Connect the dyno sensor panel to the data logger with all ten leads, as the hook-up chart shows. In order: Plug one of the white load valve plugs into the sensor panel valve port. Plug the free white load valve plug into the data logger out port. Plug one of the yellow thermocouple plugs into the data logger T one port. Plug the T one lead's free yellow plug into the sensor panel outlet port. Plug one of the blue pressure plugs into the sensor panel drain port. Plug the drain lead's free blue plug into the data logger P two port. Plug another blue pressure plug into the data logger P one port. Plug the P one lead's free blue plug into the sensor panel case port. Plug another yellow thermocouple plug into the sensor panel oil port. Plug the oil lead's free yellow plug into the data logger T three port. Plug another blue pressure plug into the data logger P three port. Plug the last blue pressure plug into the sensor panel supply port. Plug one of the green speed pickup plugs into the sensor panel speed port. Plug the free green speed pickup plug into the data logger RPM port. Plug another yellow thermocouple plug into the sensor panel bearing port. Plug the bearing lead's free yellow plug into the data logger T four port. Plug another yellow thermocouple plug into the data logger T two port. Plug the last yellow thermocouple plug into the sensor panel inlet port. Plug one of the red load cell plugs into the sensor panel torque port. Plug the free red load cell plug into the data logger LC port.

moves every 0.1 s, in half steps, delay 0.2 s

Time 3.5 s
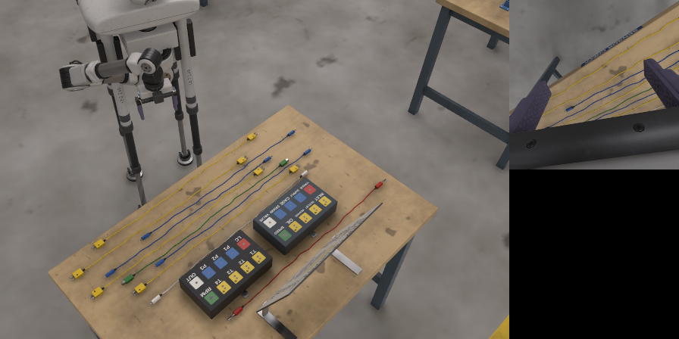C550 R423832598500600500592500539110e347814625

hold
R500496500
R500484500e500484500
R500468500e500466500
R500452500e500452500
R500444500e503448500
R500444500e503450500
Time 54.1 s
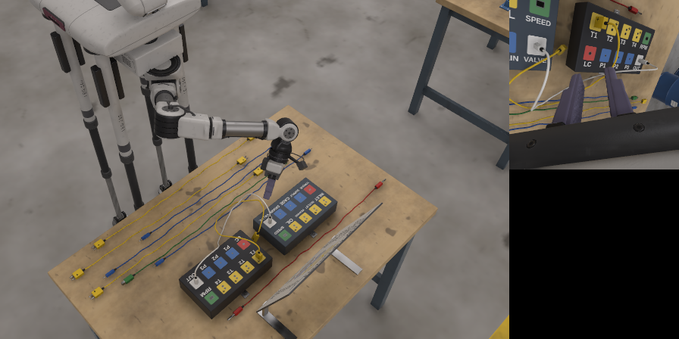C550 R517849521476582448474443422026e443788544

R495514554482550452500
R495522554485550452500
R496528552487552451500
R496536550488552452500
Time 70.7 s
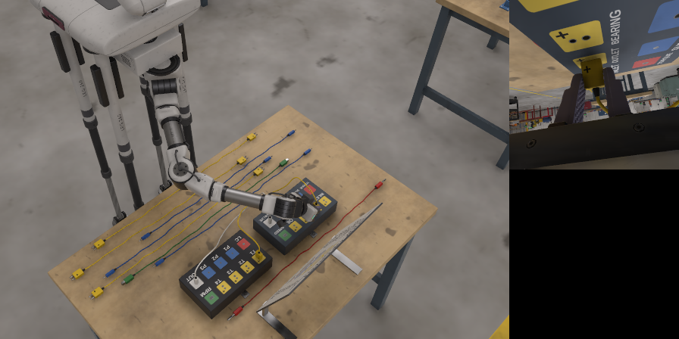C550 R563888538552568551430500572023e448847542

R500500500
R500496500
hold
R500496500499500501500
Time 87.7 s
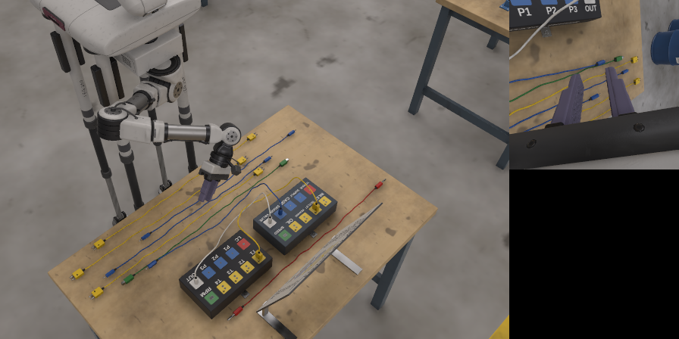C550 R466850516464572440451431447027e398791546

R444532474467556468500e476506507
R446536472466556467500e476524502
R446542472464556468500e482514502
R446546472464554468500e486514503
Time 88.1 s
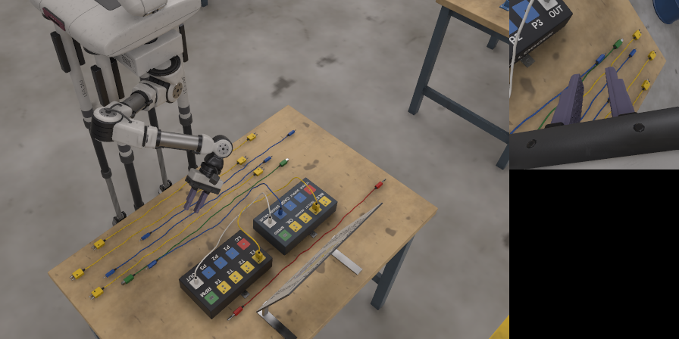C550 R454857510455567441420440493027e393794548

R446548472461552468500e482526502
R446556472461552468500e487526499
R446562470460550469500e489526497
R449568470461548471500e500520494
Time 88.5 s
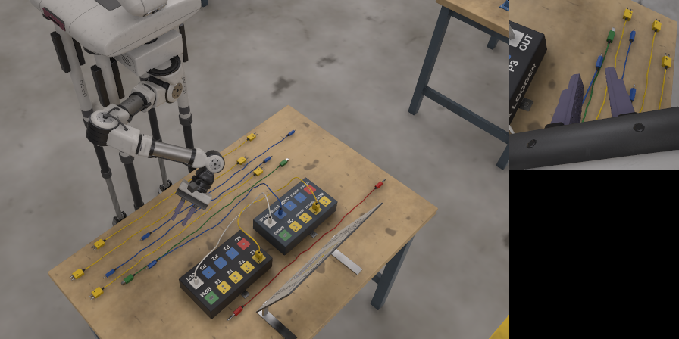C550 R443866504448563442415463537027e389798548

R449578472463544472500e496534493
R453582471469534478500e493544493
R459580474481520488500
R469570478
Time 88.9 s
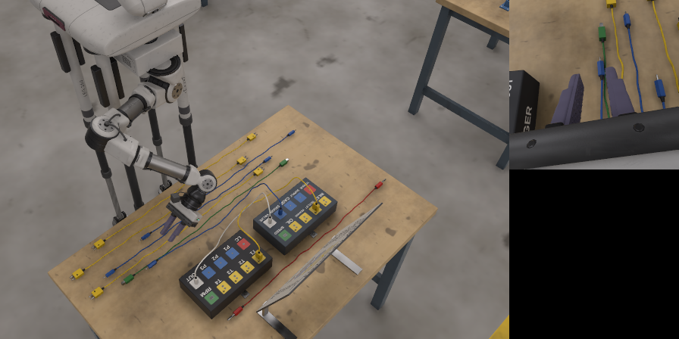C550 R432881498442558443427494569027e388803547

R479550485499502499500
R489532489
R494514494
hold
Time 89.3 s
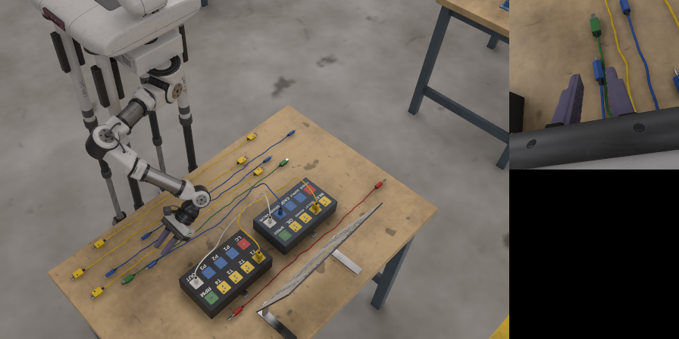C550 R427893494440557444431500573027e386812546

hold
R493508496500498500494
R486518489500496500500
R477528483500494500500
R476530479500494500500
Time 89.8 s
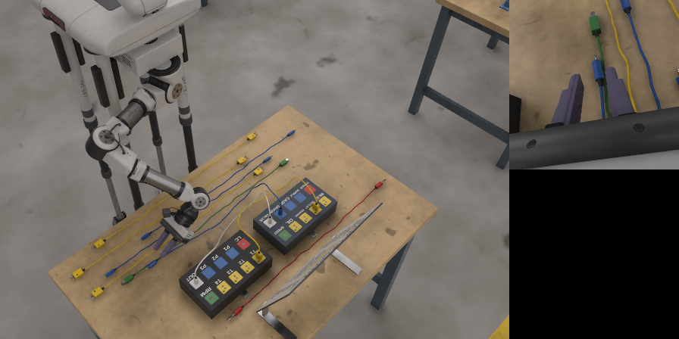C550 R425895493441557444431500573027e386813546

R477528481
R483524483
R487518487
R493512490
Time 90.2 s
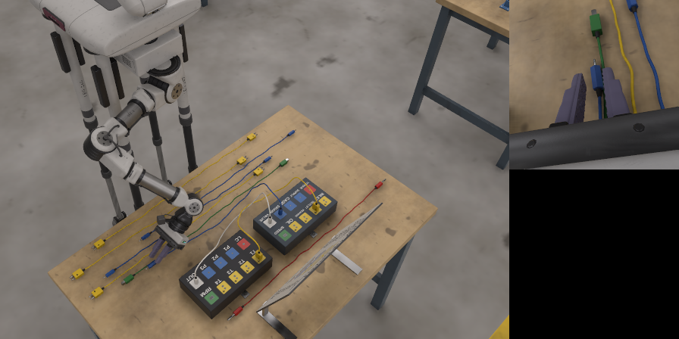C550 R421900490442557442429500570021e384816547

R498506493
R506502491
R513500490
R514500488
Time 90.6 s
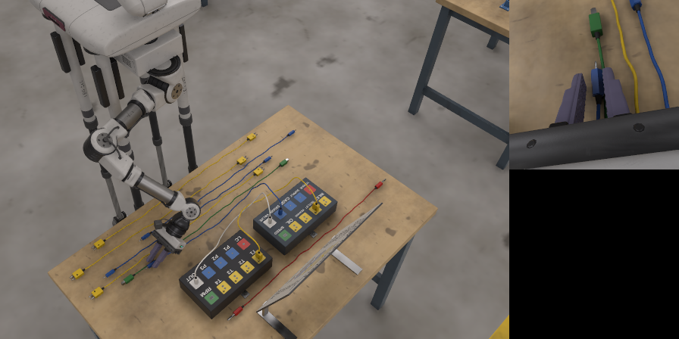C550 R419903488442557442429500570021e384817547

R510500490
R507502493
R504506496
R503508497
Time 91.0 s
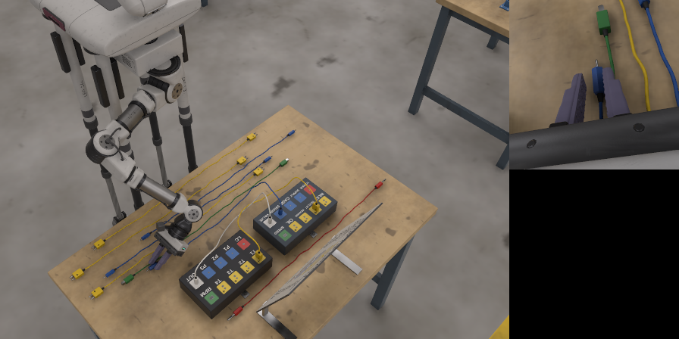C550 R421904486442557442429500570021e386818546

R500508500
R500508500
hold
hold
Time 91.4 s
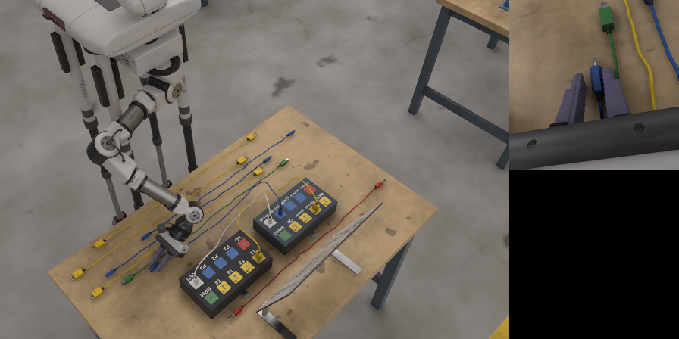C550 R422905485442557442429500570021e386819545

hold
R500506500501500499479
hold
hold
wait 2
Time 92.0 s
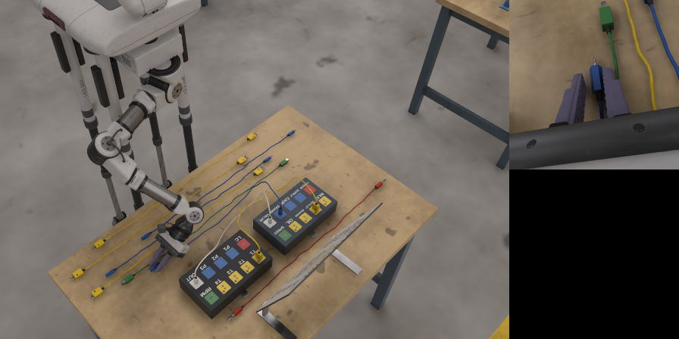C550 R422905485442557441429500570021e387819545

hold
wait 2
R507484504
R514460511
R520432514504500496500
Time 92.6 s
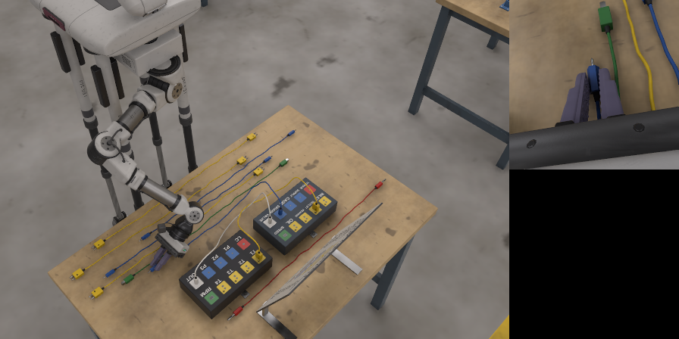C550 R422905485442557442429500570013e387819545

R527418515510500490500
R537406511521500478500
R544404509532500467500
R551406505539500460500
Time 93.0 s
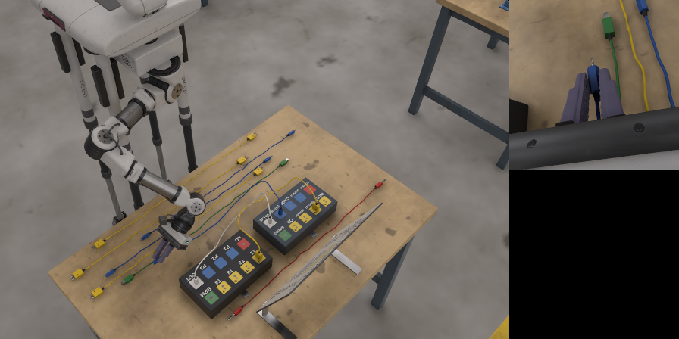C550 R426894488445561443429500570013e385812547

R555412503543498456500
R561418498545498454500
R565424496545500451500
R573434493546500453500
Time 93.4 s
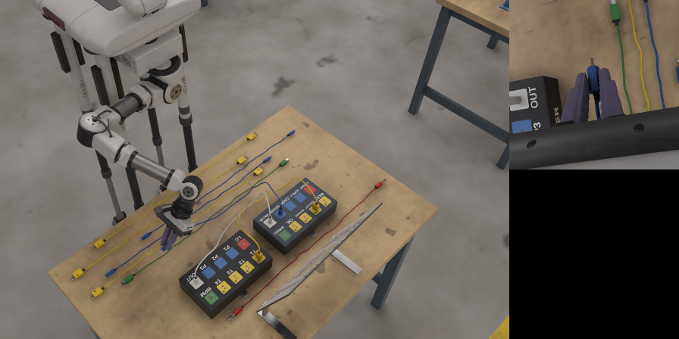C550 R435875489463584461429501570013e379803552

R581442492546500453500
R589456486545500454500
R596472482545500454500
R600502480545500454500
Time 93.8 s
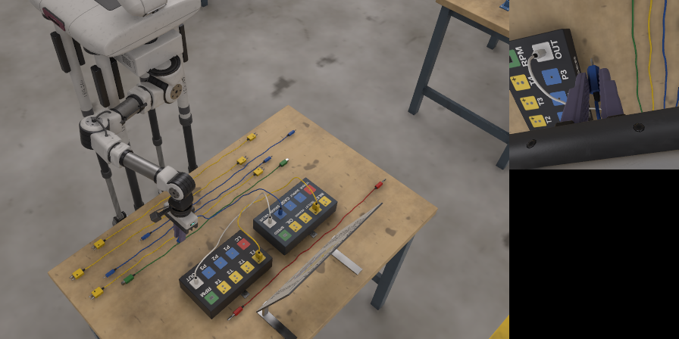C550 R450861488493599491429501571013e383806549

R597530480543500456500
R582560482538500461500
R562576485532500467500
R539582491522502477500
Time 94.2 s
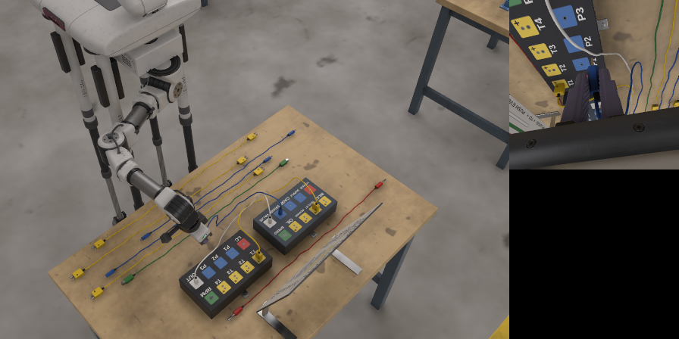C550 R469860484524594522430501571013e398816541

R523576494513502487500
R511560497
R504542499
R500522500
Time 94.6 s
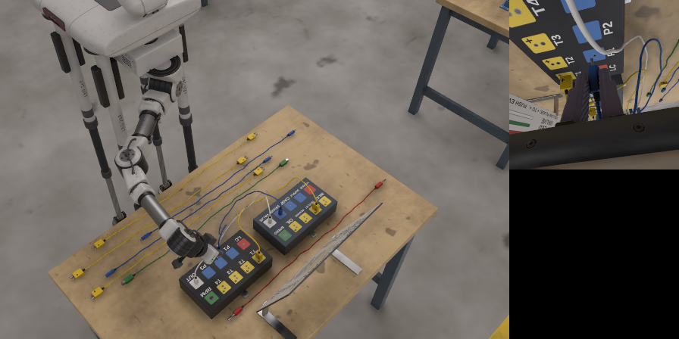C550 R479876482540584538430501572013e409829538

R499508499500500500500
R499500499
hold
hold
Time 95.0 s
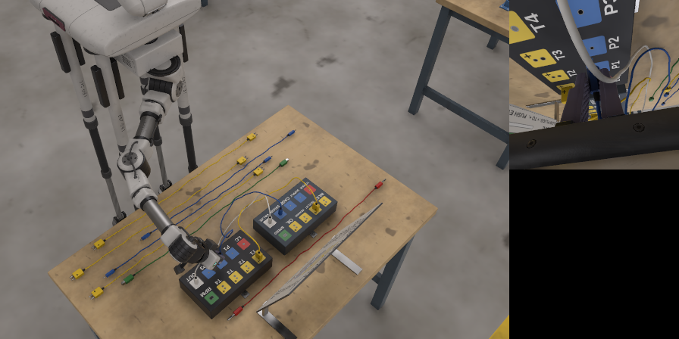C550 R479881482540583538430501572013e409832538

R500506503
R499512504499500501500
R499518504
R499518501
R500518500
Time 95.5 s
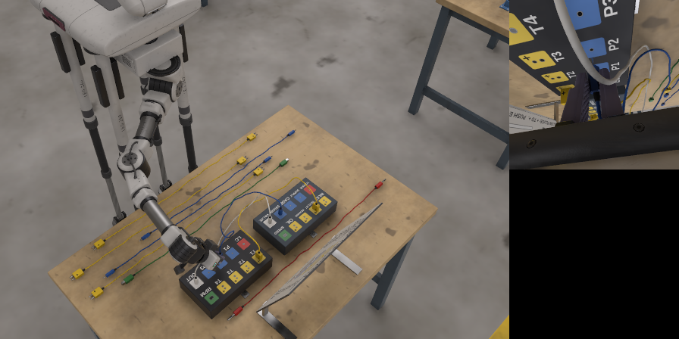C550 R479882483540584538430501572013e409833538

R500516500
R500514500
R500512500
R499510499
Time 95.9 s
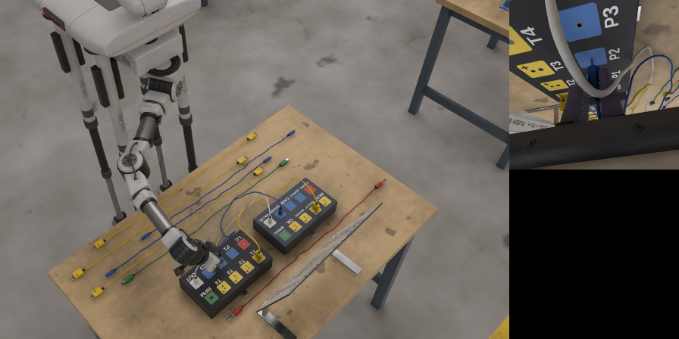C550 R479886483540584538430501572013e409834538

hold
hold
hold
hold
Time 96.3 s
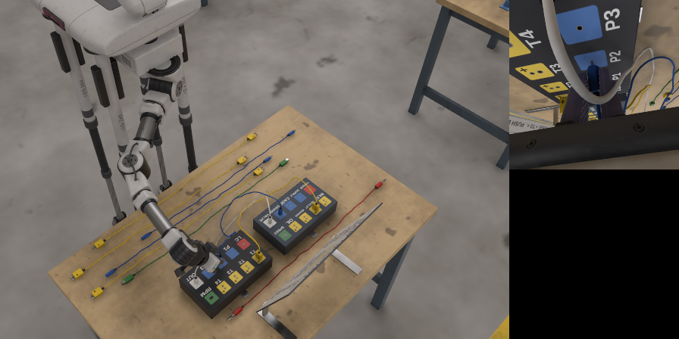C550 R479887483540583538430501571013e409835538

R499512499
R499522499
R499530499
R499534499
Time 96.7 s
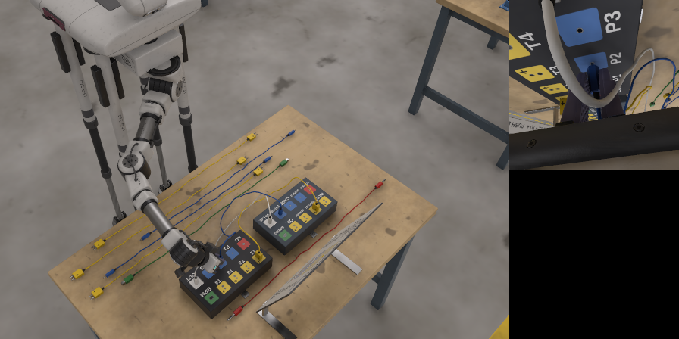C550 R479887483540583538430501571013e409835538

R499530499
hold
R499516499
R499506499
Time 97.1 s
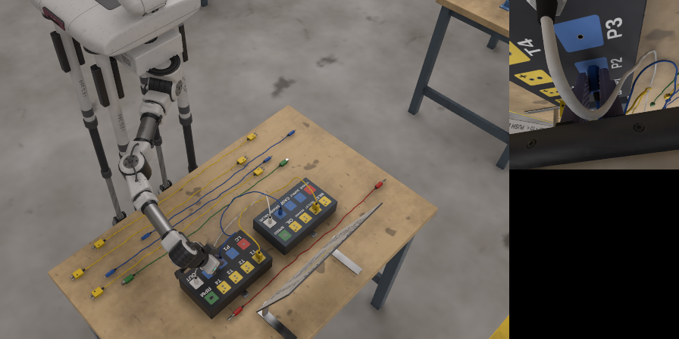C550 R479889483541583538430502572013e410836538

R499502499
R499498499
R499496499
hold
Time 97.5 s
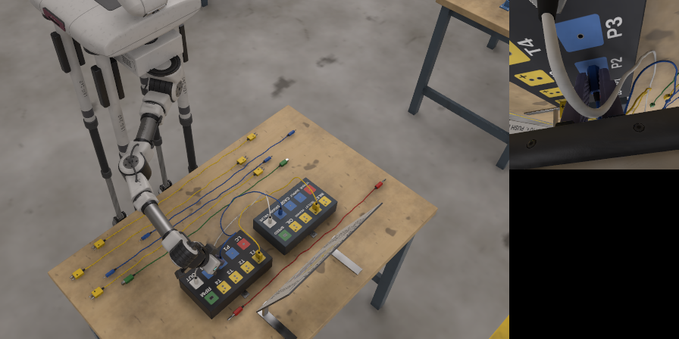C550 R479889483540583538430501571013e409836538

hold
R499496499500502500517
hold
hold
hold
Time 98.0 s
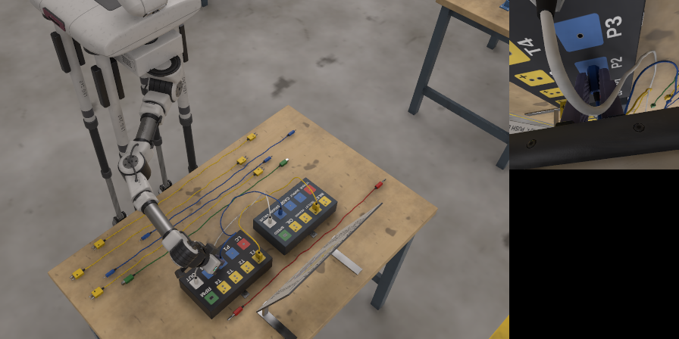C550 R479889483540584538431501572013e409836538

hold
hold
R499494499
R494480494
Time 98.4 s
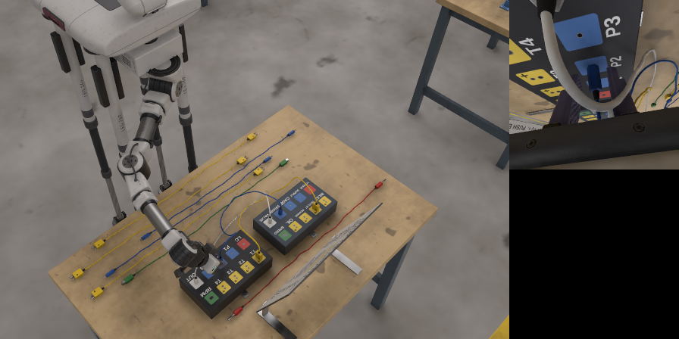C550 R479888483540584537431501572030e409836538

R487460487
R481442482
R474424481
R466408481499498501500
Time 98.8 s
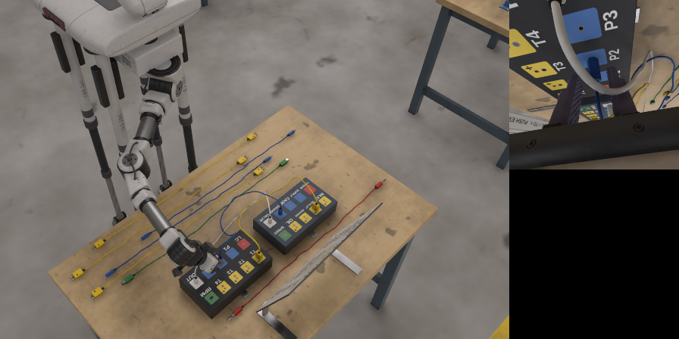C550 R478885481540584537431501572030e409834538

R449402487496500510507
R429404492490502524500
R411418503485506538500
R398436510481508546500
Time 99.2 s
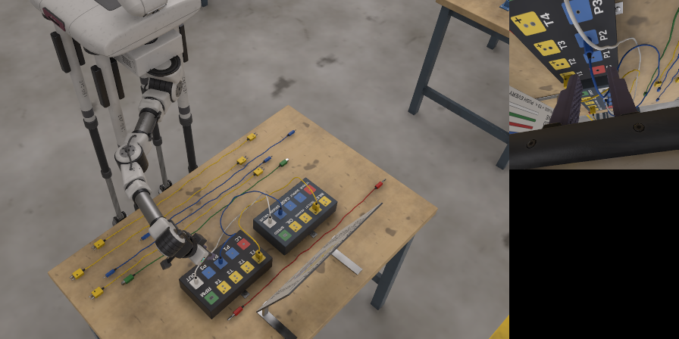C550 R469865478537586536431499572030e409824537

R390462516478508551500
R387482519475510554500
R390500519472510554500
R391514517471510553500e438460538
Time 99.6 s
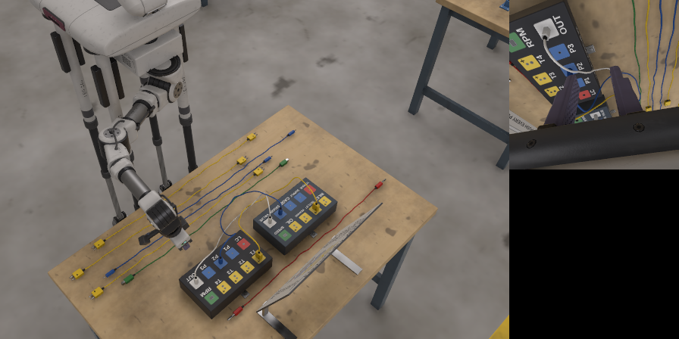C550 R448854479508597521437489577037e397809542

R394528517470510554500e447470535
R400540514467510554500
R407550513465510553500
R412558510464510549500
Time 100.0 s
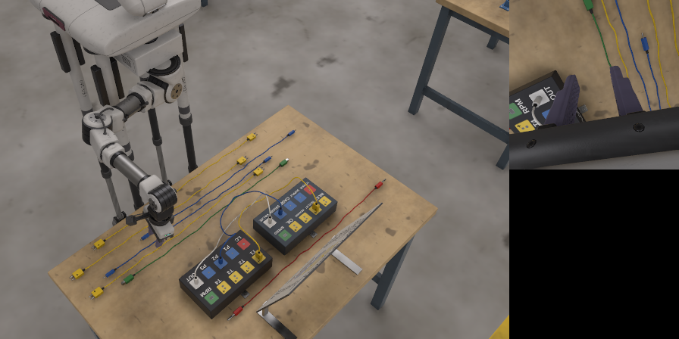C550 R427857483472596501448484584037e384801550

R417568508464508546500
R422578505464506546500
R429584504465506541500
R439590499468504536500
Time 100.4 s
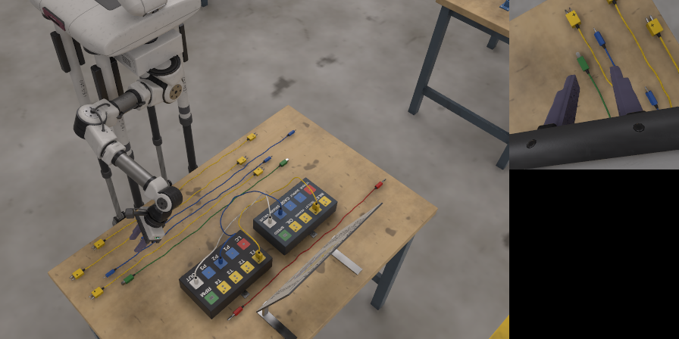C550 R409869485442579481458490590037e378798554

R448586496475502526500
R459580496485500516500
R469564495493500507500
R479546493
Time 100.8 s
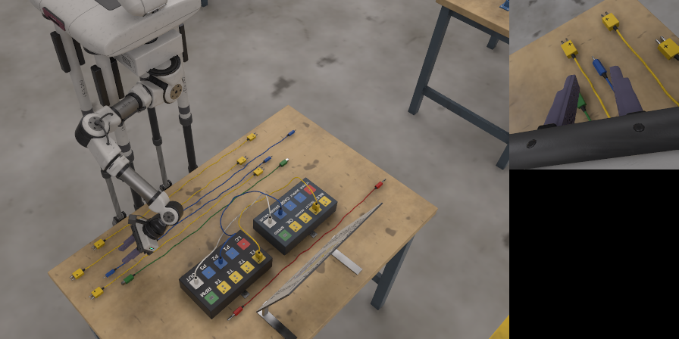C550 R397886485426559468461500592037e379805552

R487526496
R494512497
hold
R500500500
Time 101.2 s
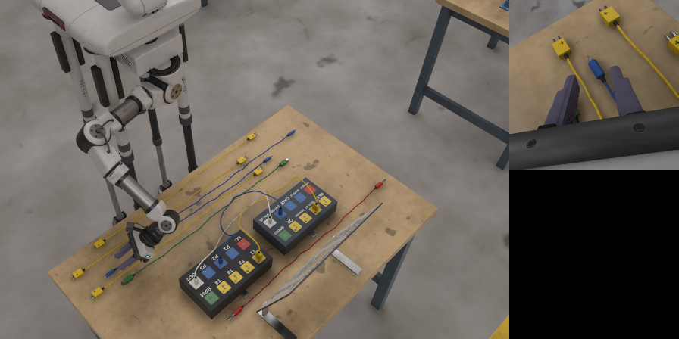C550 R393895484425557467461501592037e379811551

hold
R500500500500500500490
R493506502500492500500
R487512502501482499500
R482516499501472499500
R482520493500466500500
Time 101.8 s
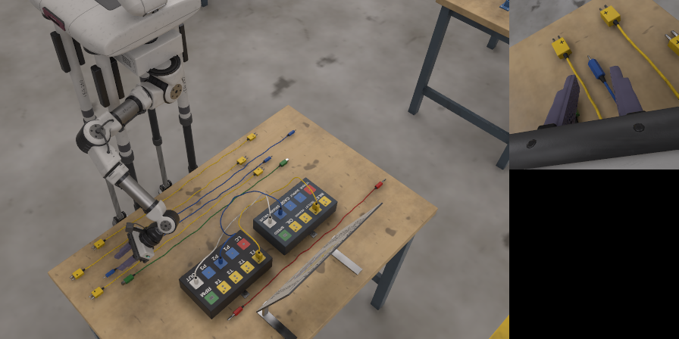C550 R393895484425557466459501591037e378811551

R480524492500462500500
R480524489500462500500
R480524489500474500500
R481524488499486501500
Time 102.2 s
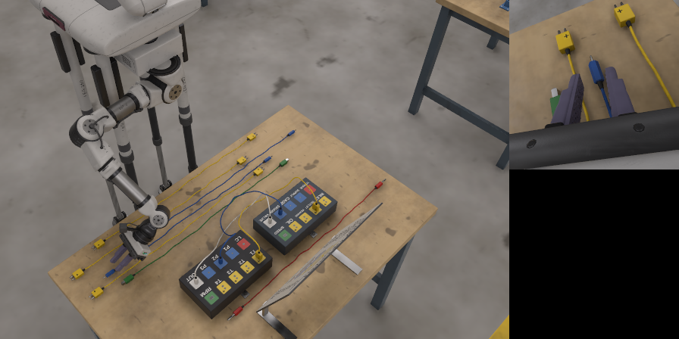C550 R389899483434558451440500580027e372809556

R487520490
R489514492500498500500
R491508494
R494508494
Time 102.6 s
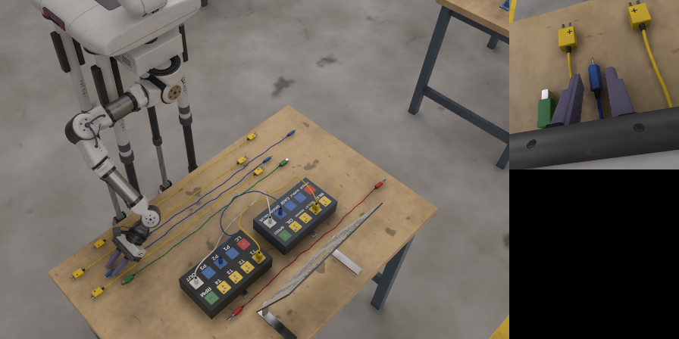C550 R385904481441557443430500572027e368810558

hold
R499504499
hold
R499504499500500500472
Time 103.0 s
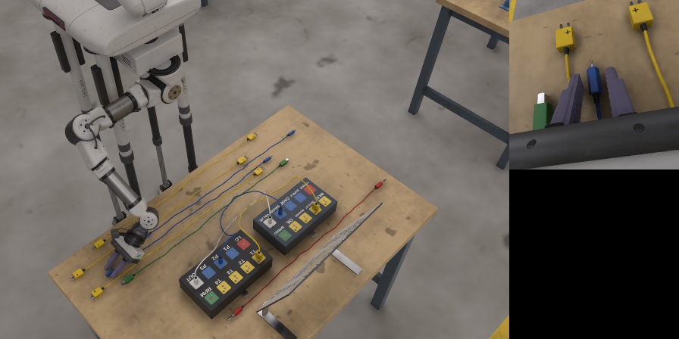C550 R384905480441557443430500572027e368811558

hold
hold
hold
hold
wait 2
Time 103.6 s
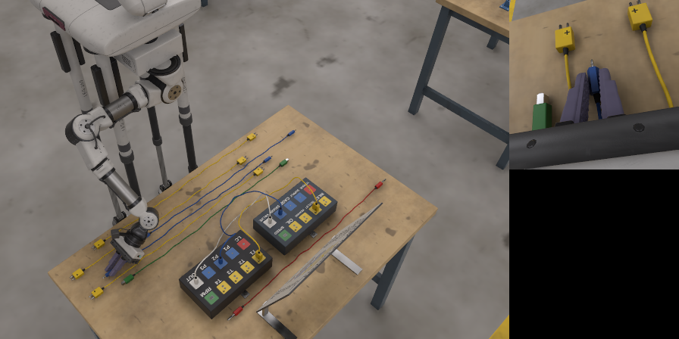C550 R384905480441557443431499572014e368811558

hold
R509482506
R517460511
R528434514
R540420516506502497500
R558410515514502488500e492456520
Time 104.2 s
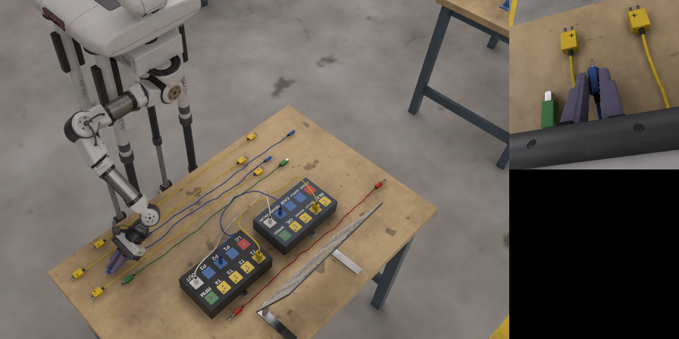C550 R386901481441557443430500572013e368808559

R574406513521500478500
R585412510526500470500
R596418507531498466500e500486506
R602430507536500463500e501514493
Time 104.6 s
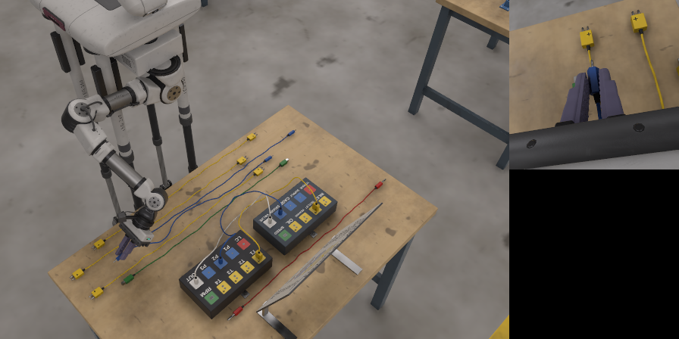C550 R396885484445566448431499572013e367799562

R605438507539500460500e512516481
R609444506540500458500
R613450504539498457500
R615460505540498456500
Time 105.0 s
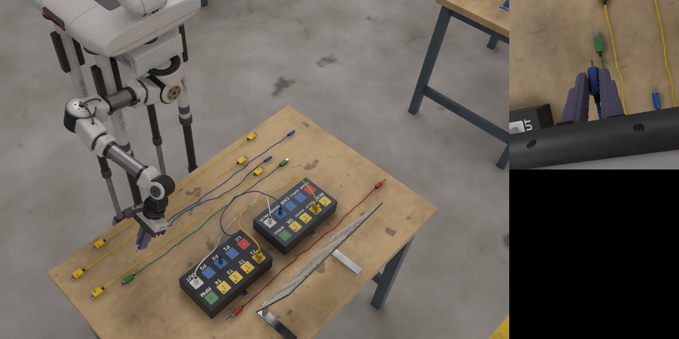C550 R418868486467589469431500572013e369798561

R615464505540500456500
R620468505540500458500e563524452
R623472503539500460500e571524452
R626480502538500458500e574536452
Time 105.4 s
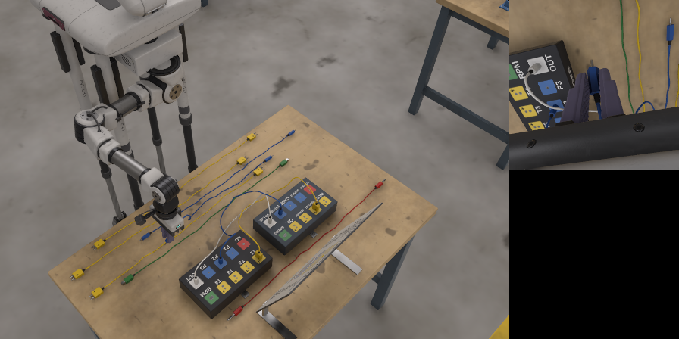C550 R438861487493599493430500572013e377802553

R626486503536500460500e579546454
R629498502533500463500
R629508500531500466500
R619530498526500470500
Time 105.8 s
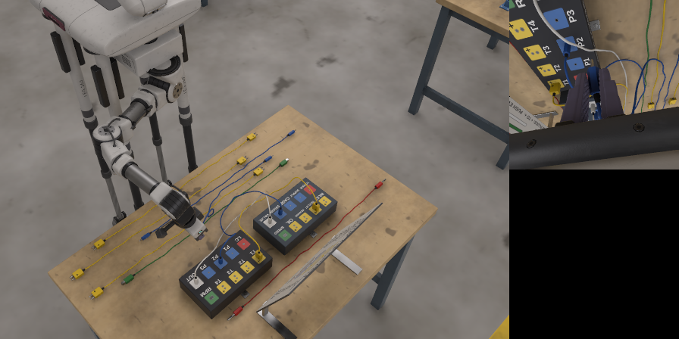C550 R467856487523595522431500572013e392809544

R603548497521500478500
R571568499511500489500
R541576498
R514576497499502499500
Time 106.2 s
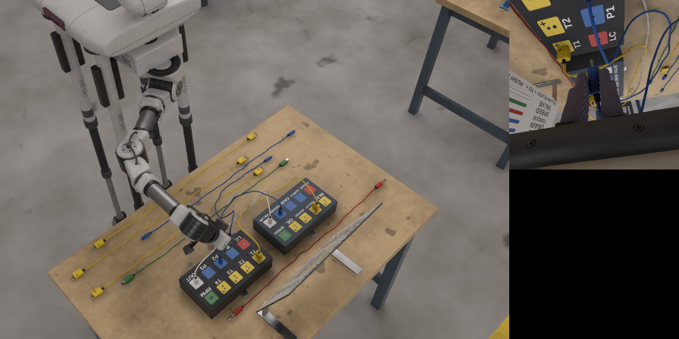C550 R489863487539584538430500572013e410819537

R504570499
R493564507
R486556514
R479536519
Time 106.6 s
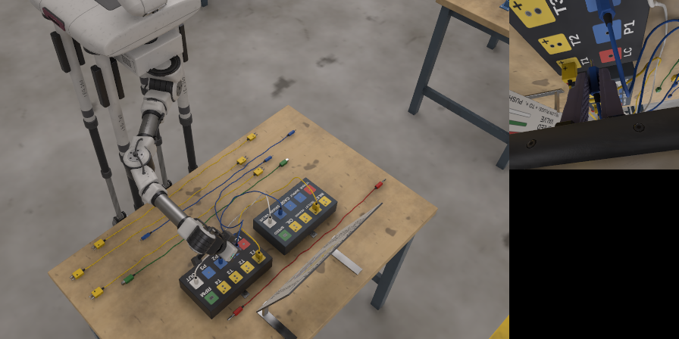C550 R493878487540583538431501572013e414827537

R478512520
R485500516
hold
hold
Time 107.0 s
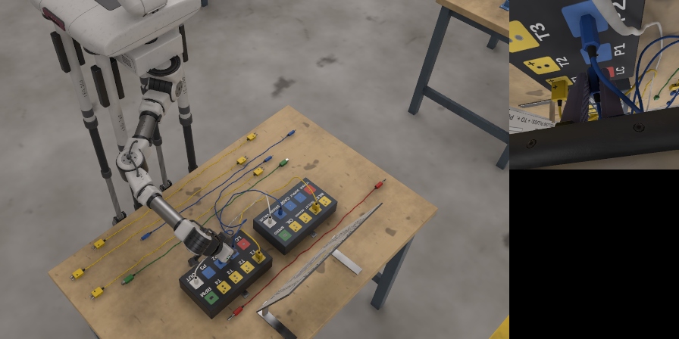C550 R489884491540583538431501572013e408831538

hold
hold
hold
hold
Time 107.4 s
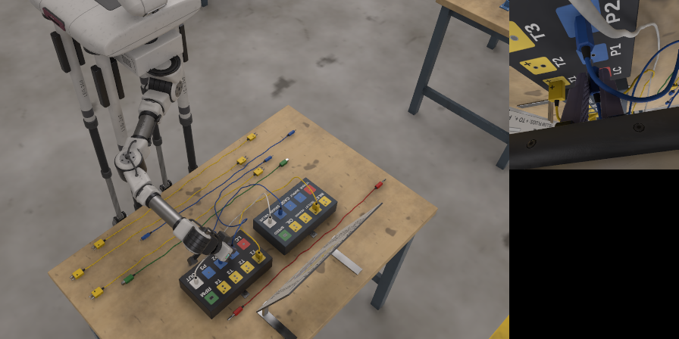C550 R489884491540583538431501572013e407831538

hold
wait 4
R500502503501500501500
R499504504504498501500
R500506503
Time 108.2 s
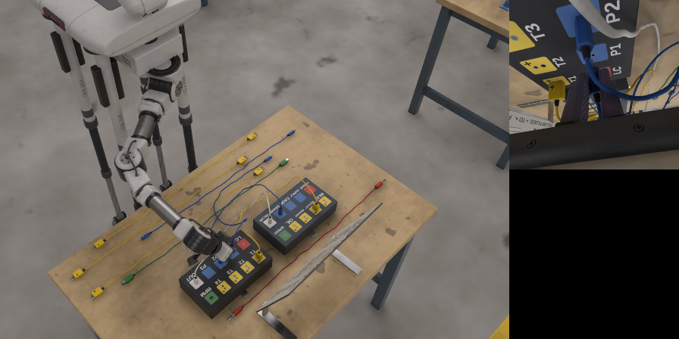C550 R489884491540583538431501572013e407831538

R499508501
R500514500
R500522500
R500526500
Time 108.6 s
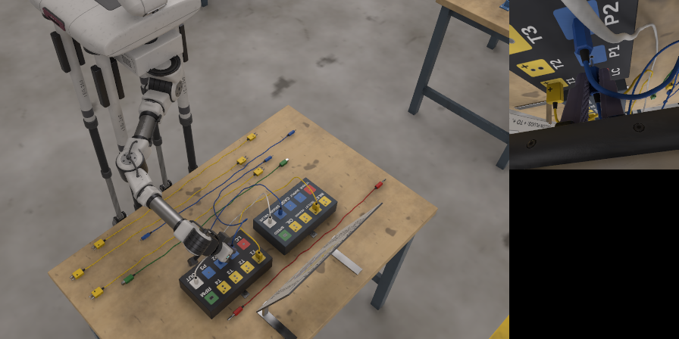C550 R488885492539583540430499571013e408832538

R499528499
R499530499
R499536499
hold
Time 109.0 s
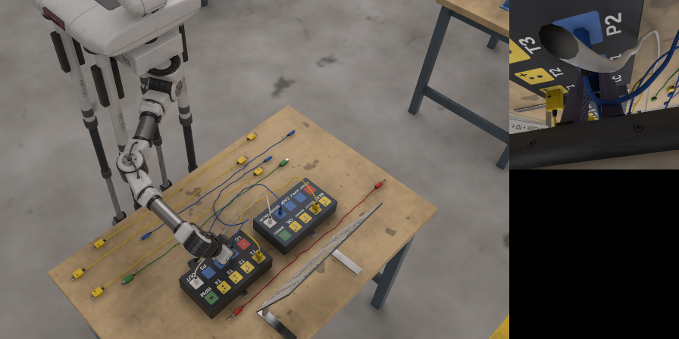C550 R488888492540582540430499571013e408834538

hold
R500518500
R500508500
R500502500
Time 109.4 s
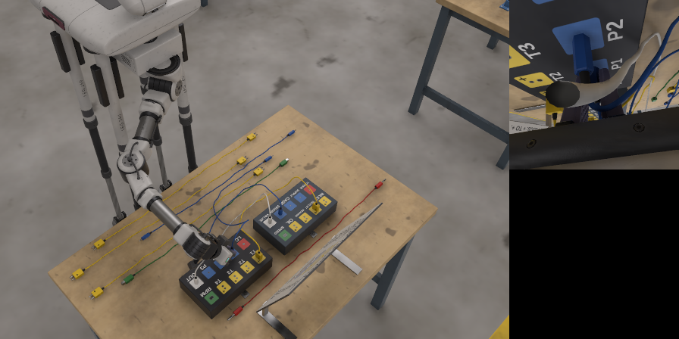C550 R488889492541582540430500571013e408835538

R499498499
hold
R499496499
hold
